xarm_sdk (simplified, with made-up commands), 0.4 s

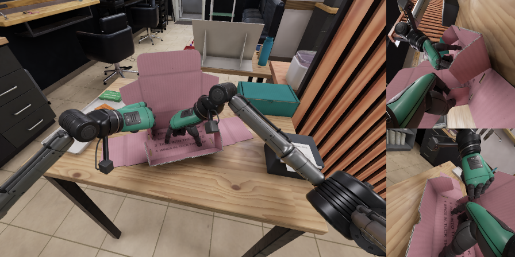R 532 -19 14, 2 1 -100, 26 97 2, 66, tips 9 -9 123, 16 98 126, 6 45 63, -10 43 56, -22 42 51. L 585 92 56, 70 1 -71, -15 98 -14, 0, tips 15 -41 123, 17 -53 125, 6 -45 63, -10 -43 56, -22 -42 51. Base. Head -6 34. Camera 160 -9 434, 72 -9 -69, -10 -99 2
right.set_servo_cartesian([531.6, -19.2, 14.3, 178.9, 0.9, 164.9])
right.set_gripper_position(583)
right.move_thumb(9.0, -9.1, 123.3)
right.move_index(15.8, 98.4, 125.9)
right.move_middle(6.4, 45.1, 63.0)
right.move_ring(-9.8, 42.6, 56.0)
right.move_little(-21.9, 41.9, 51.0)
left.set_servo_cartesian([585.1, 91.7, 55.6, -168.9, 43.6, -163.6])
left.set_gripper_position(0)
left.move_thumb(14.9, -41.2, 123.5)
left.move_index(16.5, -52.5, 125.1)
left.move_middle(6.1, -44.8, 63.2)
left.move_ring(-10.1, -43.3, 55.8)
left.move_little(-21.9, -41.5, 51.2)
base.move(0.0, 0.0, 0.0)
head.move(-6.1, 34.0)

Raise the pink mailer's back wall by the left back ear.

right.set_servo_cartesian([530.1, -20.0, 0.6, 180.2, 0.0, 161.6])
right.set_gripper_position(443)
right.move_thumb(15.1, 2.6, 126.3)
right.move_index(15.8, 91.0, 127.3)
right.move_middle(6.4, 44.1, 65.0)
right.move_ring(-9.8, 42.5, 58.3)
right.move_little(-20.9, 40.9, 53.0)
left.set_servo_cartesian([586.0, 89.7, 46.7, -169.3, 42.4, -164.2])
left.move_thumb(21.8, -72.6, 107.2)
left.move_index(23.6, -21.2, 107.0)
left.move_middle(6.1, -44.8, 62.9)
left.move_ring(-10.3, -43.6, 55.5)
left.move_little(-21.2, -40.7, 52.1)
base.move(0.0, 0.1, 0.0)
